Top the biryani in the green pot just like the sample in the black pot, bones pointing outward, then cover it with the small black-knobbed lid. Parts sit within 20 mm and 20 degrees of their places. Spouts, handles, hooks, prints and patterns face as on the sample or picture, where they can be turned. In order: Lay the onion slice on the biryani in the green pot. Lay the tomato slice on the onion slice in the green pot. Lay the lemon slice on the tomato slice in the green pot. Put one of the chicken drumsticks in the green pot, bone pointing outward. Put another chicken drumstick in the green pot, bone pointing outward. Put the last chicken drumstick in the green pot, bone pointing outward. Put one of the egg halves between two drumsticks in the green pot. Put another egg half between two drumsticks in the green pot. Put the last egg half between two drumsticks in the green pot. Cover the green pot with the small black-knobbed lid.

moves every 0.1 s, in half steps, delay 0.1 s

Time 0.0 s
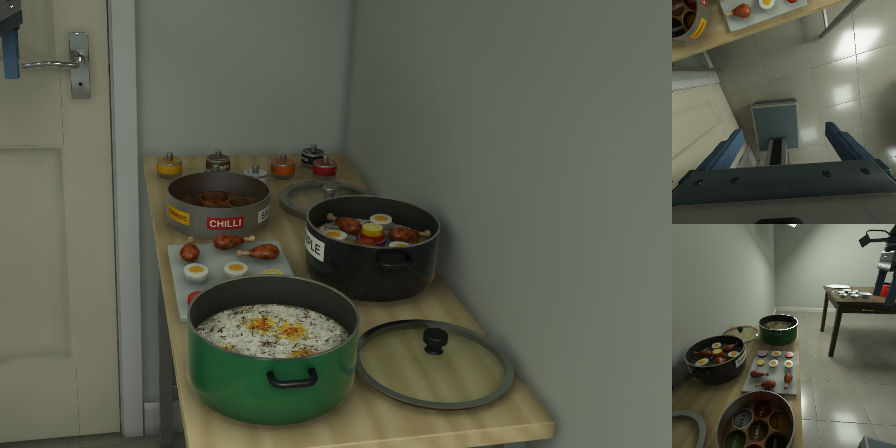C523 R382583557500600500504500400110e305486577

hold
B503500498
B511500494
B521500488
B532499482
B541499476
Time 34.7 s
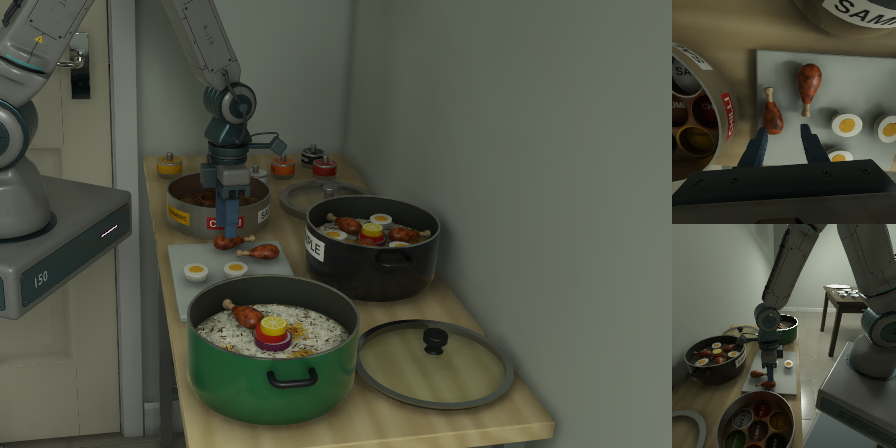C523 R461652597500600499538499408044e422517574

hold
hold
R499500498500500500500
R500500500
R500512500500500500497
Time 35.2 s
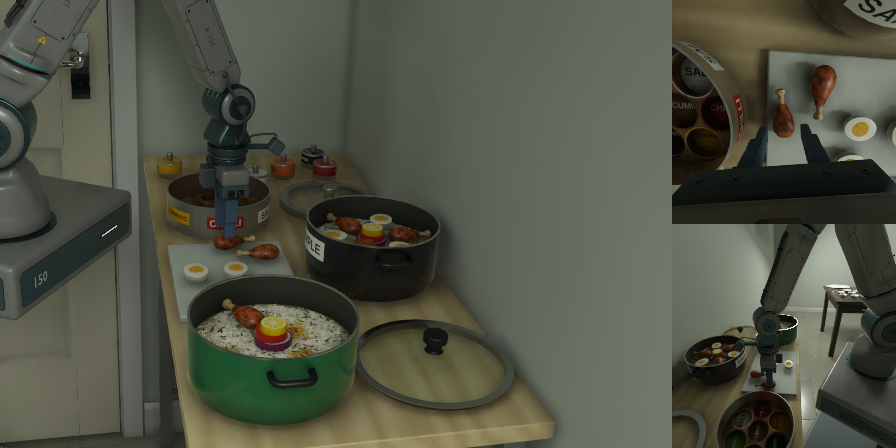C523 R460653600500600500539500408044e423518576

R500532500
R500540500500500500497
R501532502
R500518500
hold
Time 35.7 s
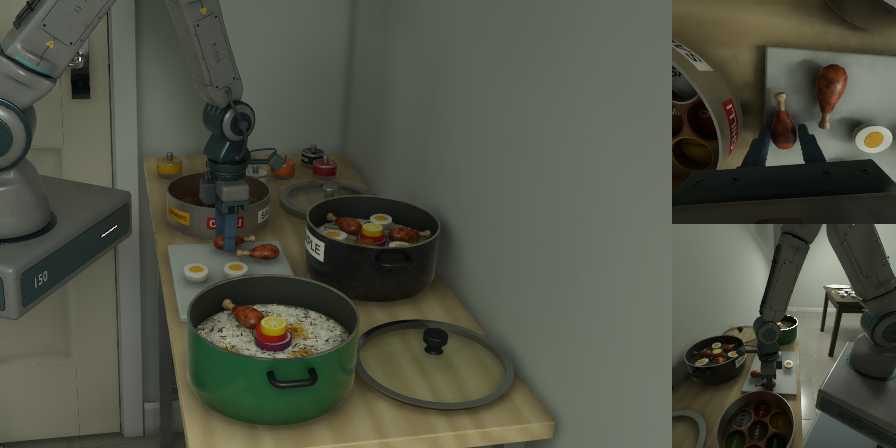C523 R460660600500600500539500408038e429521578

hold
R499500498500500500497
hold
R500500500500500500497
hold
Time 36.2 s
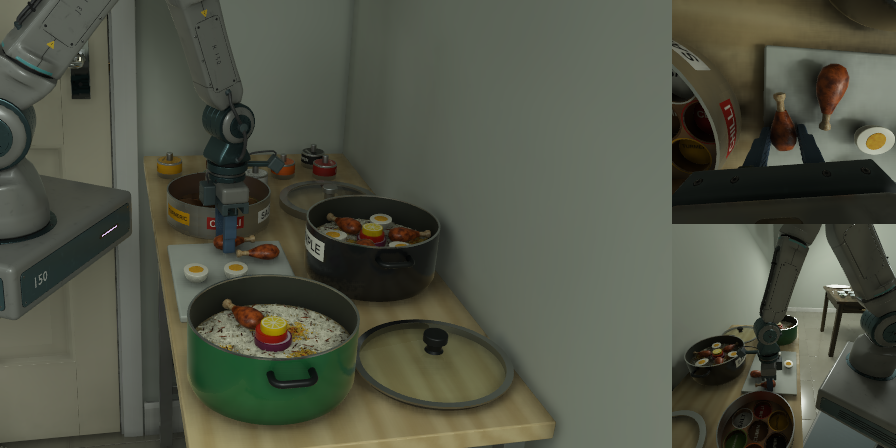C523 R460661600500600500539500408033e430522579

R500498500500500500497
hold
R500500500
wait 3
R500476497
R503450490
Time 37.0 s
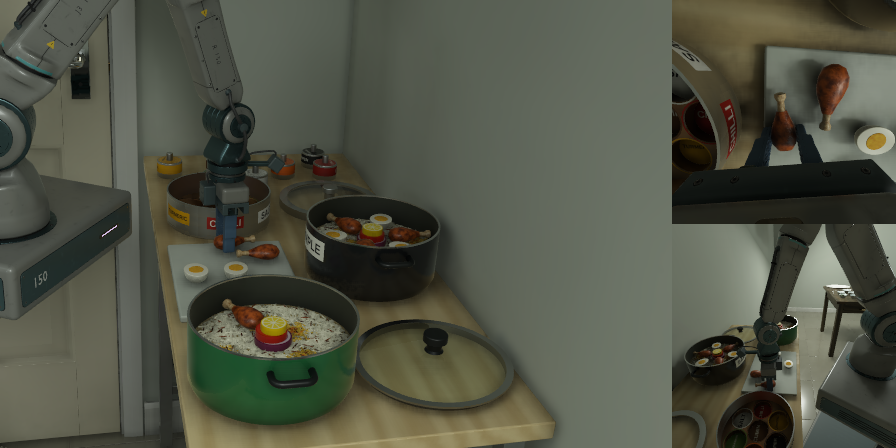C523 R460660600500600500539500408032e430522579

R512432472
R521428450
R529436432500502500500
R533448419500504500500
R538460413500506500500
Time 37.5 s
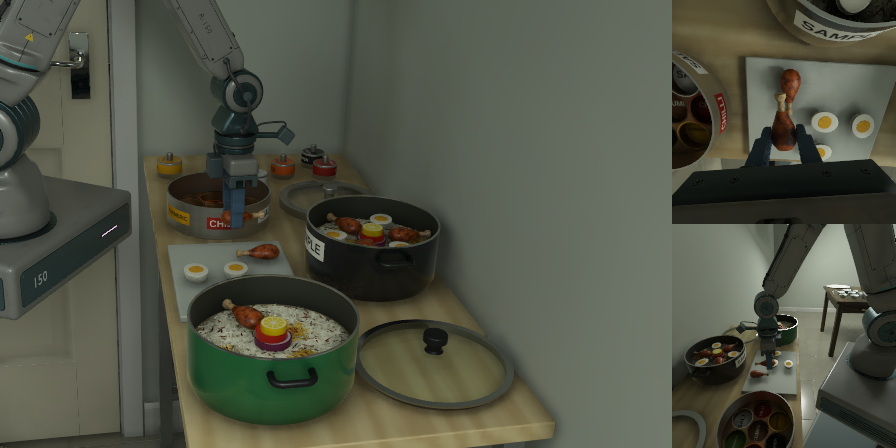C523 R465643588500600500538500407032e418514568

R538468410500506500500
R539474407500504500500
R538478406498504501500
R539482404498506501500
R539484404500506500500
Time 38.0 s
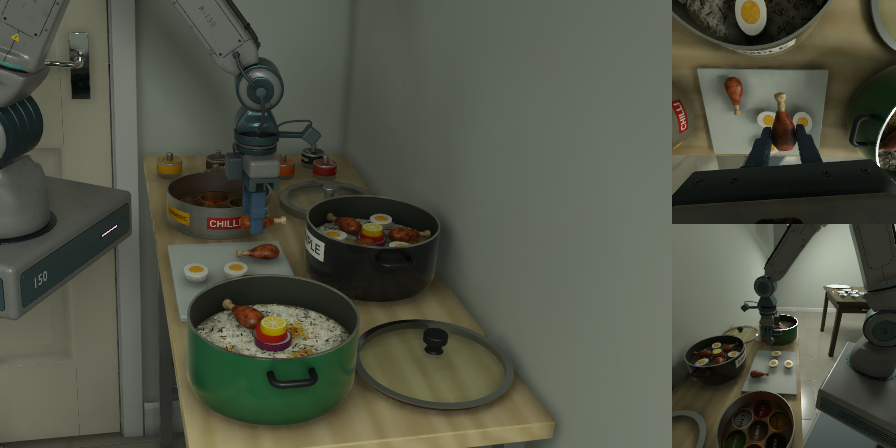C523 R476635563500600500533500406032e415513558

R539486404500506500500
R539490404
R540492406499504498500
R540494406499506498500
R541494403500506500500
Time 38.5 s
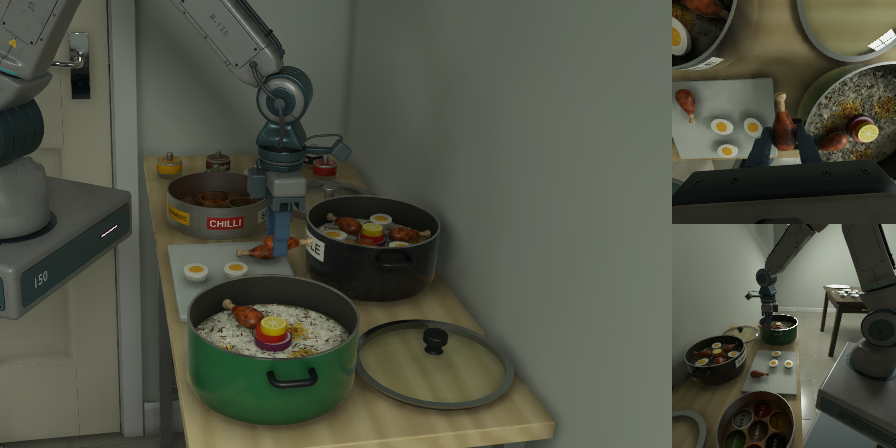C523 R487632537500600500529500404032e419516548

R541496403500504500500
R539500404499504498500
R537502408499504498500
R531504423
R523506443
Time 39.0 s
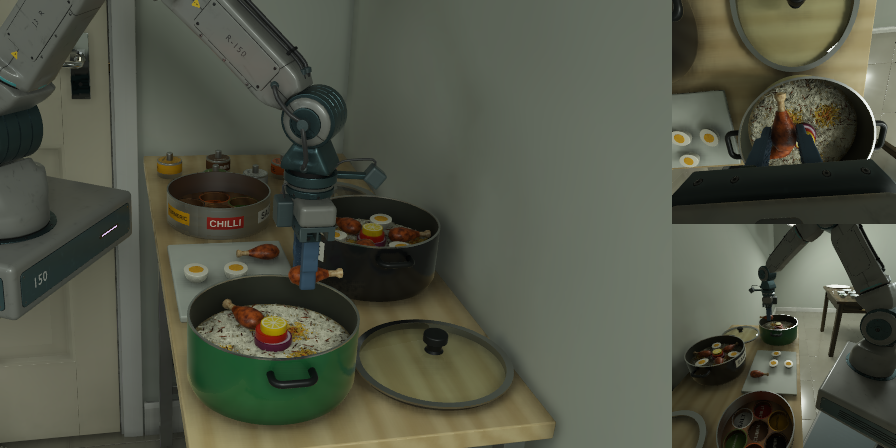C523 R497632511500600500525500403032e427524536

R513504471
R506502491
hold
hold
R500518500
R500538500
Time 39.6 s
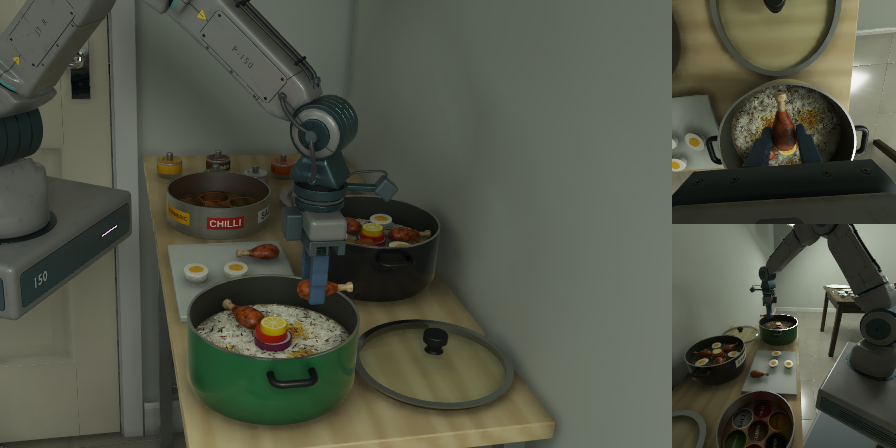C523 R499633505500600500525500403032e430527532

R500550500
R500550500
R500544500
R500534500
R500524500
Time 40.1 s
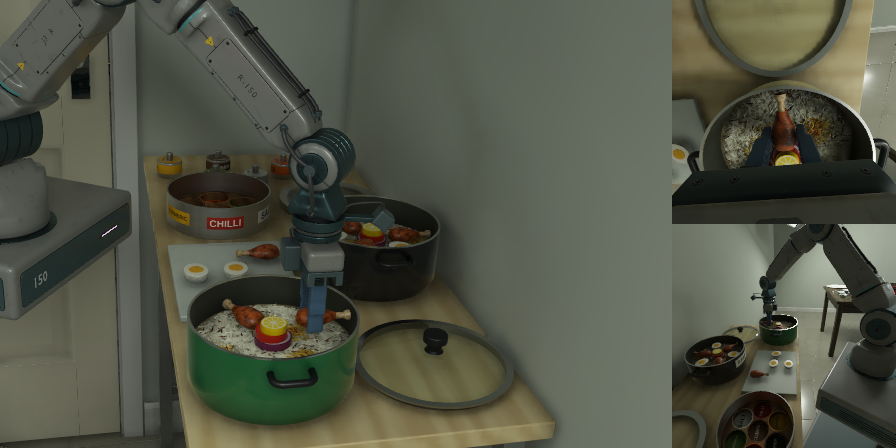C523 R500645505500600500525500403032e434532530

R498516501500500500512
R500508500
hold
hold
hold
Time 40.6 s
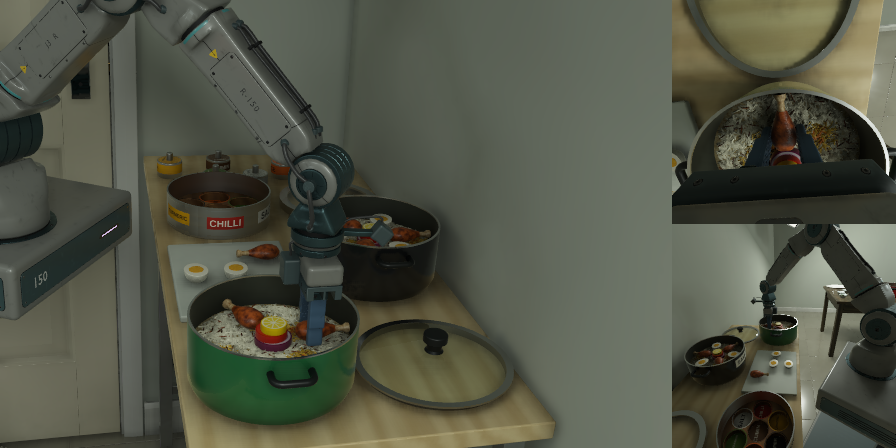C523 R500649505500600500525500403032e436534529

hold
hold
hold
R498474501
R498446507
R493428528
